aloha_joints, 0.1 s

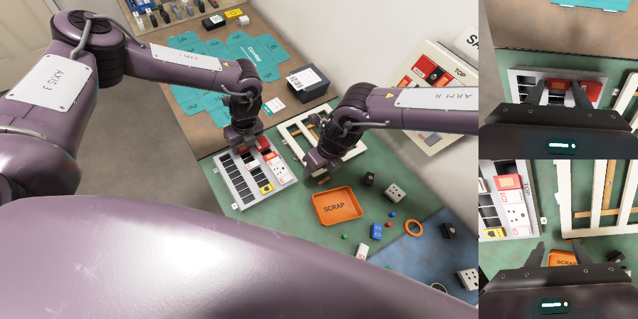R joints 97 21 -129 95 -53 3 -63, 461 -112 90, 0 0 -100, 71 -70 0, 56. L joints 81 26 -113 83 -63 -5 13, 487 125 58, 0 0 -100, 71 -70 0, 56. Torso joints 844. Base. Camera 118 19 715, 44 14 -89, 30 -95 0
[1.417, 0.447, -1.965, 1.451, -1.095, -0.091, 0.232, 0.51, 1.687, 0.371, -2.250, 1.656, -0.928, 0.054, -1.099, 0.51, 0.844, 0.000, 0.000, 0.000]

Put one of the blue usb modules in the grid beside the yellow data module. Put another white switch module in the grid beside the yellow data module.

[1.425, 0.452, -1.960, 1.461, -1.103, -0.090, 0.237, 0.51, 1.688, 0.375, -2.249, 1.653, -0.931, 0.058, -1.097, 0.51, 0.844, 0.000, 0.000, 0.000]
